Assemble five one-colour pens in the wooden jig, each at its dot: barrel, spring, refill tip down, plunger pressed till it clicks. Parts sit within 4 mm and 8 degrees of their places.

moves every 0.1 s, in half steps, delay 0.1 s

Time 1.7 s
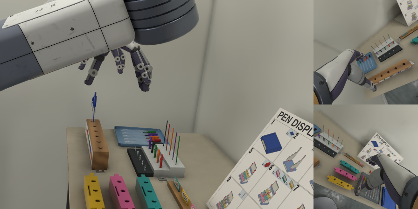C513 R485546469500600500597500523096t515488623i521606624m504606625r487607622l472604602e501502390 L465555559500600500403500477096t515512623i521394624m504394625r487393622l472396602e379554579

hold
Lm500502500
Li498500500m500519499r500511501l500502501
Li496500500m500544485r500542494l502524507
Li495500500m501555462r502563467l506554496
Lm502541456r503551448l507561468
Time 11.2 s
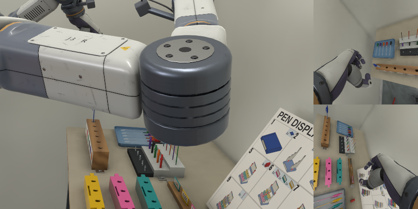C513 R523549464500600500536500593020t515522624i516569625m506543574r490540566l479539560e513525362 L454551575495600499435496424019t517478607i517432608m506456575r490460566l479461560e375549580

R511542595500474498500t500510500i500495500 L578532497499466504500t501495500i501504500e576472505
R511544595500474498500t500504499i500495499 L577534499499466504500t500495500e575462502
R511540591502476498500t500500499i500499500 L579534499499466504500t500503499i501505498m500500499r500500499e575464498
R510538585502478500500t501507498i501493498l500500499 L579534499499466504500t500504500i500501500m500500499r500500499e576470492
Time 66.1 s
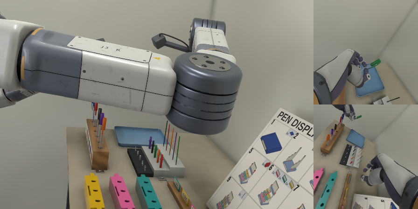C513 R527565499500600500504500600003t515534624i516560625m506544574r490540566l479539560e521532394 L481575582583551521522504403000t518464606i519444608m507455563r490457556l478458551e375590554

L465486440507498461500e443532442
L465496443509498461500e442530436
L466512450508498463500
L466538460508498465500
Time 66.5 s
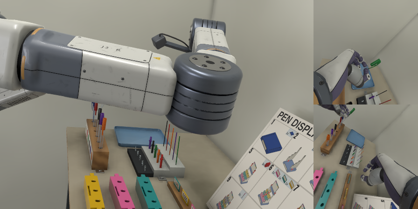C513 R527565499500600500504500600003t515534624i516560625m506544574r490540566l479539560e521532394 L475572571593529524525503403000t518464606i519444608m507455563r490457556l478458551e363596543

L468562474507498469500
L474574486506500477500e445516404
L481562493505502485500e468518410
L488540496502500490500e485514431
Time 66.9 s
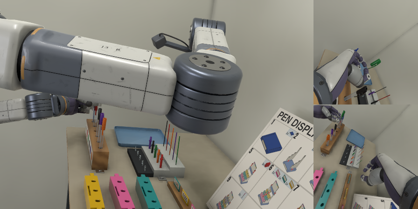C513 R527565499500600500504500600003t515534624i516560625m506544574r490540566l479539560e521532394 L468583565596506526526502403000t518464606i519444608m507455563r490457556l478458551e351600525

L494518499501500496500e496508465
hold
hold
hold
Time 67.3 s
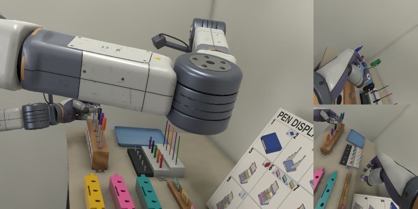C513 R527565499500600500504500600003t515534624i516560625m506544574r490540566l479539560e521532394 L467587565597504525525502403000t518464606i519444608m507455563r490457556l478458551e349602516

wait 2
L506500499496500499500e510506491
L512504500494500499500e517510483
L510510500e517512472
L504518501e509508471
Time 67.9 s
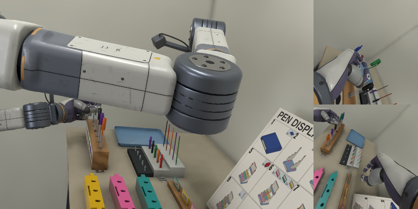C513 R527565499500600500504500600003t515534624i516560625m506544574r490540566l479539560e521532394 L468587565597504525525500403000t518464606i519444608m507455563r490457556l478458551e350603514

L498520500499500504500e502506474
L496518499497500506500e501502480
L496514499496500510500e498502486
L494512499498500512500e497500491
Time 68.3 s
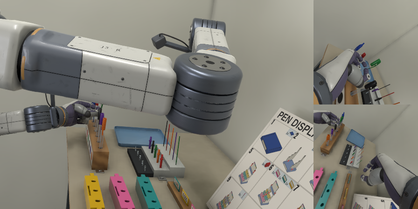C513 R527565499500600500504500600003t515534624i516560625m506544574r490540566l479539560e521532394 L469591565597506525525499403000t518464606i519444608m507455563r490457556l478458551e351604509

L494512497498500512500
L494512497496500512500
L494514497496500512500
L494518499496500510500
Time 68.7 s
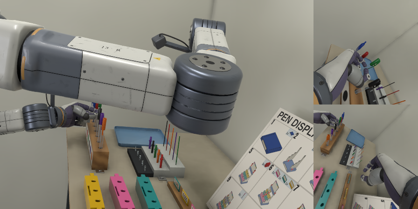C513 R527565499500600500504500600003t515534624i516560625m506544574r490540566l479539560e521532394 L468593564596514525526499403000t518464606i519444608m507455563r490457556l478458551e351604509

L498522500499500506500
L500524500
L500518500
hold
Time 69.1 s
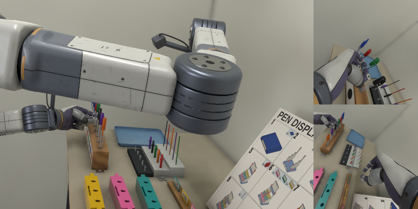C513 R527565499500600500504500600003t515534624i516560625m506544574r490540566l479539560e521532394 L467598564595519525526499403000t518464606i518444608m507455563r490457556l478458551e350604509

hold
hold
hold
Lt501496498i501504497
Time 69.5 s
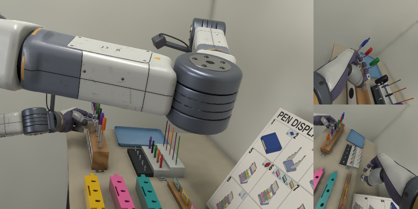C513 R527565499500600500504500600003t515534624i516560625m506544574r490540566l479539560e521532394 L467599564595519525526499403000t518464606i519444608m507455563r490457556l478458551e350604508

Lt500499499i500501499
Lt500501500i500499500
Lt500503501i500497500
hold
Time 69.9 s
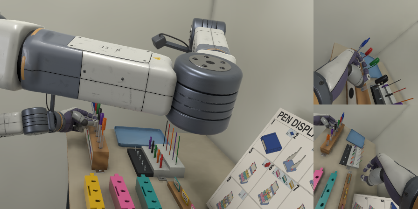C513 R527565499500600500504500600003t515534624i516560625m506544574r490540566l479539560e521532394 L467599564595519525526499403000t518464606i518443608m507455563r490457556l478458551e350604508

Lt500501500i499497500m500500502r500501501l500501501
L498500500
L486500498i500499500
L475500494m500501503r500501502l501501502e472488497
